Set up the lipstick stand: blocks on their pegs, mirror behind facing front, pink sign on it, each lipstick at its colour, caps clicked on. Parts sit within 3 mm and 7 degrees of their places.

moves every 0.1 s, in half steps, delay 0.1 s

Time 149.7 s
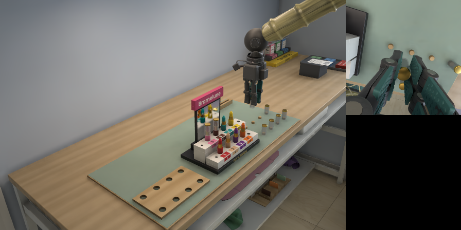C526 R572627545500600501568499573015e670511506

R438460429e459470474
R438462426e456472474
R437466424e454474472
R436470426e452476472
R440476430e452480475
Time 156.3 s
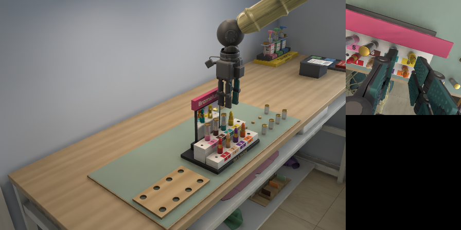C526 R549614518499600501568500573029e655502496

R569510581e561524529
R569518581e558526529
R572526581e555528529
R570530580e551530528
R569534579e547532526
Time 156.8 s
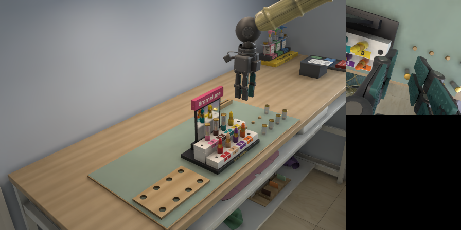C526 R568619540499600500568500573029e671509504

R567536577e544534526
R567538577e541536526
R567540577e540536525
R564540574e536536524
R562542571e533538524
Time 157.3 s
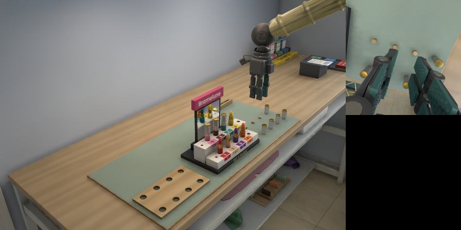C526 R586629561499600500568500573029e683519511

R554540562e526534522
R544536549e519528518
R530530535e510522513
R517524520e504516510
R509514508
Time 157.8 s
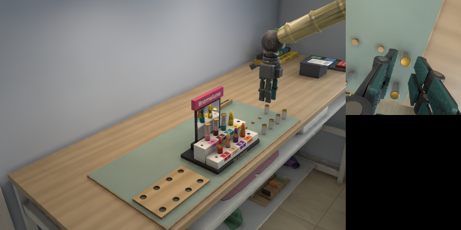C526 R597639573499600500568500573029e688527516

hold
hold
R499498499
hold
R499506499499500499500
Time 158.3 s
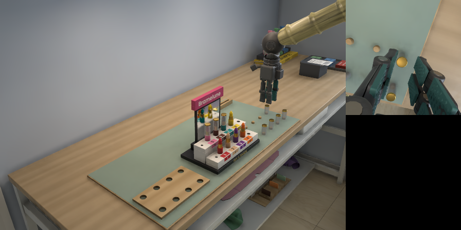C526 R598639574500600501568500573029e688527516

R496516496
R496530496
R497538497
R500538497
R500528497e497512509
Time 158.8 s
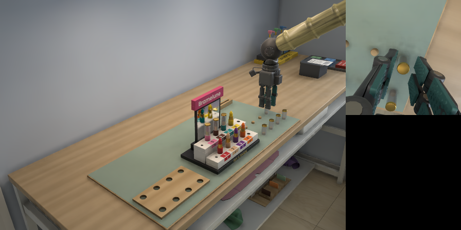C526 R597647574500600500568500573029e685529518

R500514497e503510506
hold
R499500499
hold
hold
R500498500500500500471
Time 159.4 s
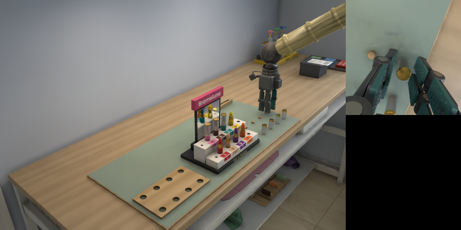C526 R597649573500600500568500573029e685530519

hold
hold
hold
hold
hold
R499490499
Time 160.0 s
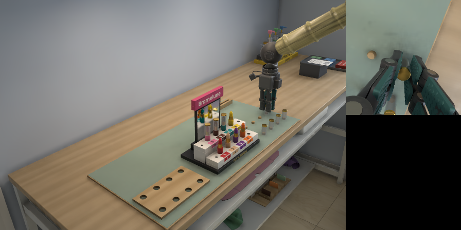C526 R597649573500600500568500573015e685530519

R497476497
R491460489
R481448476
R467440459e494468477
R453440445e486464478
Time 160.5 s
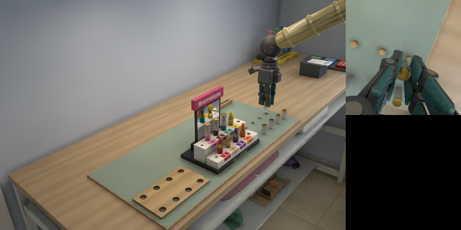C526 R593639569500600500568500573015e685525515

R444444437e476462476
R440452430e469462475
R438456429e466464475
R437458427e464464476
R437462427e462466476
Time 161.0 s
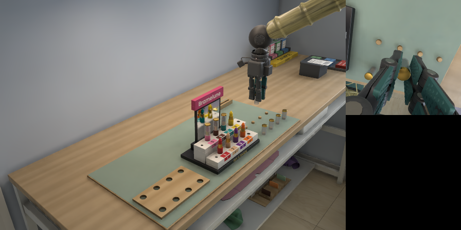C526 R577626551500600501568499573015e676514508

R437466424e460468475
R436468426e457470475
R436468426e454472475
R437474427e454474475
R440478430e454478475
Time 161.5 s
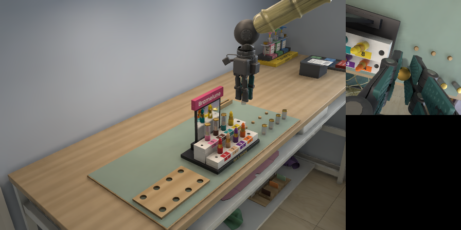C526 R560618531500600501568499573015e663506501

R448484438e459482479
R456490448e466486483
R469496464e473492490
R479504476e482496496
R490506487
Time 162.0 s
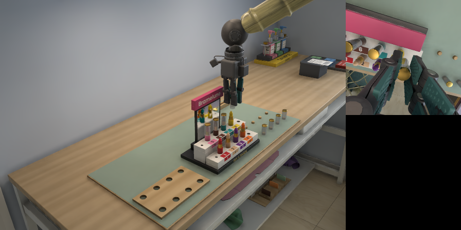C526 R550615519500600500568500573015e654502497

hold
hold
hold
R499514499
R499528499
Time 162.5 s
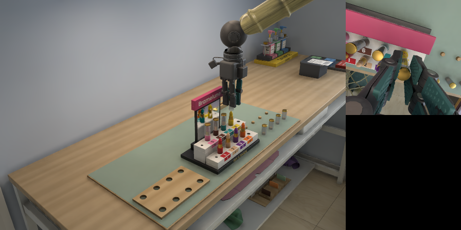C526 R549617518500600500568500573015e653503497

R500530500501500501500
R500524500
R501518499
R500516500
R500510500
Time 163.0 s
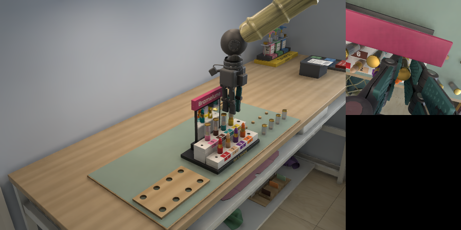C526 R549623518499600501568500573015e651503498

hold
hold
R500506500
R497504500
R493504504
R490504507
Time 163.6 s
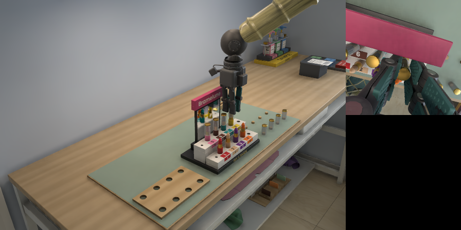C526 R549623518499600501568500573015e650504498

R491504497e494506506
R497506483e499502501
R510506484
R520508494
R516508510
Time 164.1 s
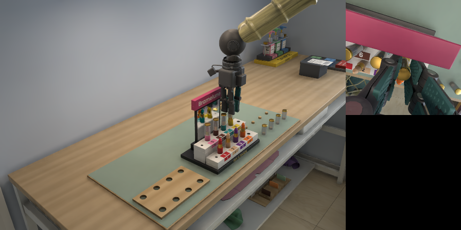C526 R549622517499600502568499573015e652503498

R506508520
R489504514
R482500502
R490504493
R501506490
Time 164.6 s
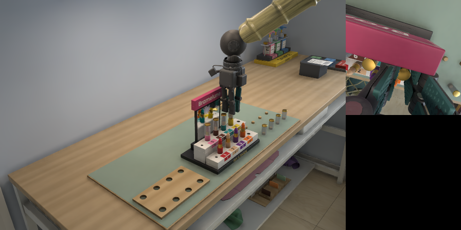C526 R549624519500600500568500573015e650504499

R507504493
hold
hold
hold
R500510500
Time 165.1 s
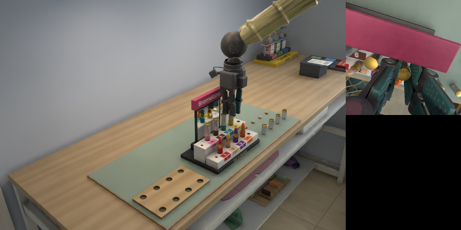C526 R549625518499600501568500573015e650504499

R500522500
R500528500e489512511
R500532500
R499534501
R499530501
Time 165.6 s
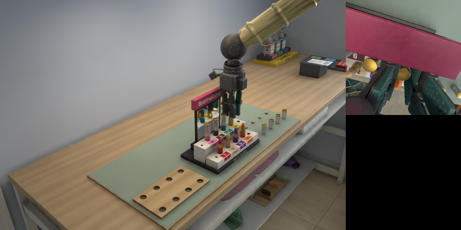C526 R550626518499600501568500573015e649505500

R499516501
R501502501
R500500500
R500500500
hold
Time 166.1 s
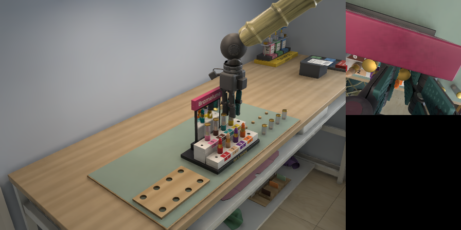C526 R549626518499600501568500573015e650505499

hold
R500500500500500500514
hold
hold
hold
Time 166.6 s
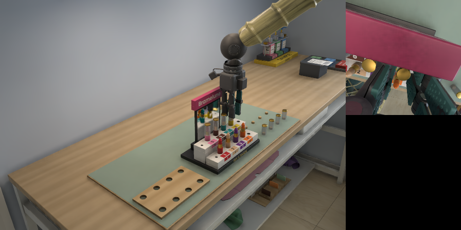C526 R550626518499600501568500573029e650505499

R499490499
R499474499
R503460500e518492493
R507454501e527492493
R518460507e534494494
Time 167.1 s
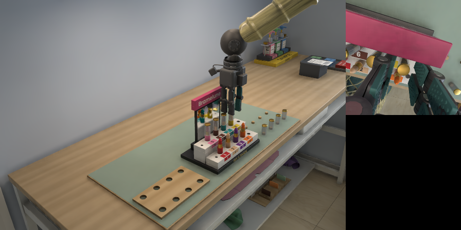C526 R550620518499600501568500573029e653503498

R534476511e541496498
R554498516e551502505
R571518525e561508509
R581536529e562514513
R582548527e560518516
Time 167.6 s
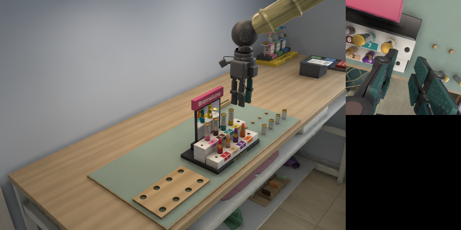C526 R563619523499600501568500573029e668504499

R577556525e551520516
R568560522e540522517
R555556518e527520515
R541552512e514516514
R526542508e504514513
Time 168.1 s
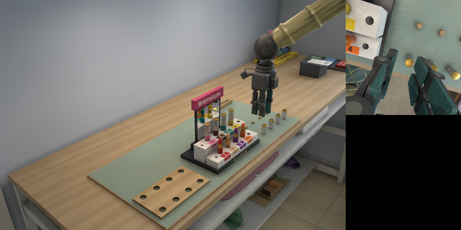C526 R581634529499600500568500573029e678510504

R513530504
R506516500
hold
R499500499
hold
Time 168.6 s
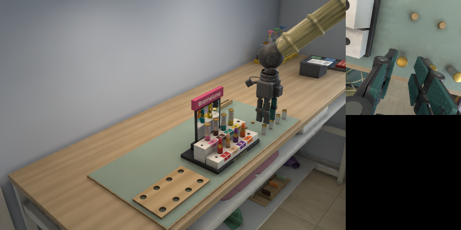C526 R584639530499600501568500573029e678511505

hold
R499512499
R497524497
R496536496
R497540497
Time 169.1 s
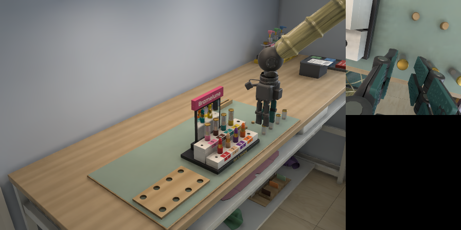C526 R583644530500600501568500573029e675512506

R499534499e483512514
R501522499e492512511
R501510499500500500500
hold
hold
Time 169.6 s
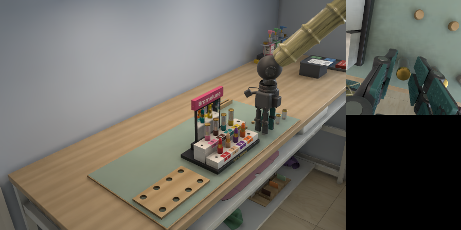C526 R583649530500600501568500573029e672513508

hold
R500500500500500500471
hold
hold
hold
R499496499
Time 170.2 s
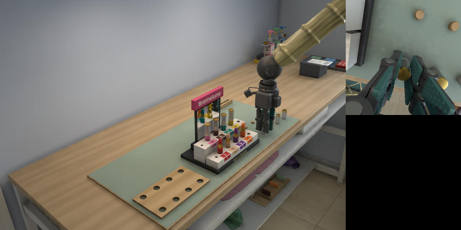C526 R583649530500600501568500573016e672513508

R499480499
R496460496
R487436487e518480479
R477420478e515474473
R460418464e500470469
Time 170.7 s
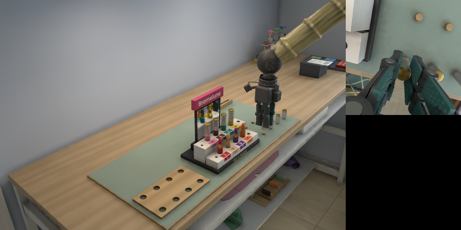C526 R582639528499600501568500573015e676509504

R446424450e478468468
R436438440e461468468
R429450433e449470472
R424466429e439474474
R423476427e432478475
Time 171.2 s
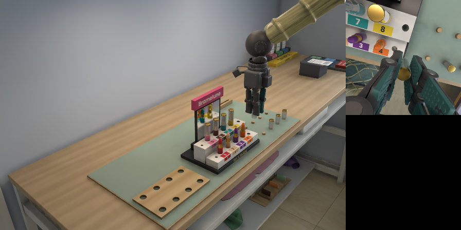C526 R566622513500600501568499573015e664500495

R421486423e428482474
R421492423e423484475
R423500427e421490475
R426506433e425494477
R439514443e432500481
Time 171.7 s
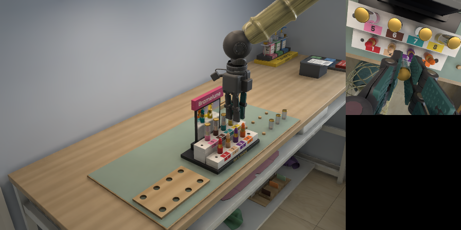C526 R545620493500600501568499573015e643496487

R453516454e445502485
R470516471
R483514483
R493508493
hold
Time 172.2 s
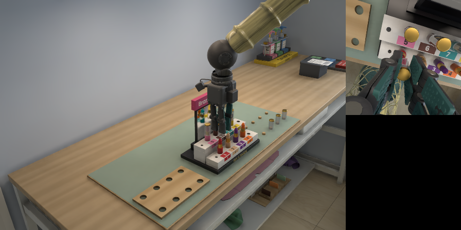C526 R536623484500600501568500573015e634497485

hold
R500500500
hold
R500508500
R500522500
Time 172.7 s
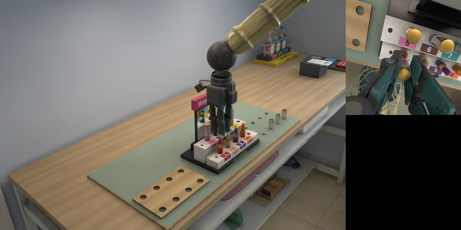C526 R536624484500600501568500573015e633497485

R499530499
R499528499
R500522500
R500516500
R500512500
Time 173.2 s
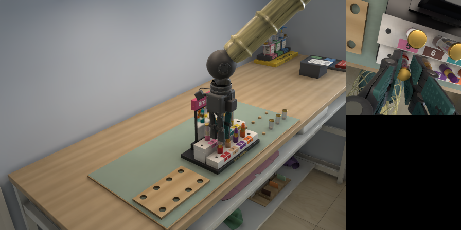C526 R535630484500600501568500573015e630498485

hold
hold
R500506500
R499504501
R493504504e499506510
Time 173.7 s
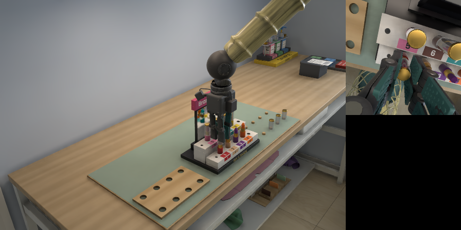C526 R535630484500600501568500573015e630498485

R489504506e493508510
R491506494e492502500
R497506483e493498493
R510506484e504496496
R520508494e514498503
